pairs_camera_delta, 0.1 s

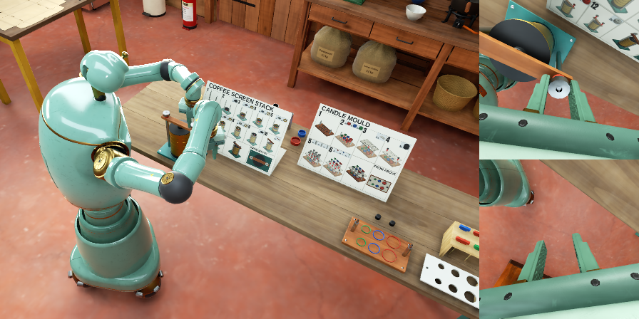R -117 -11 1358, -6 67 73, 96 -16 23, 40. L -189 -143 1571, -6 67 74, 97 23 -13, 29. Base. Camera 1290, 7 -67 -74

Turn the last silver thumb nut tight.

R: position x=+0 y=+0 z=+0 | L: position x=-1 y=+0 z=-1 rotation rx=-0.1 ry=-0.1 rz=+0.0 grip=-29 | base forward=+0 left=+0 turn_left=+0.0
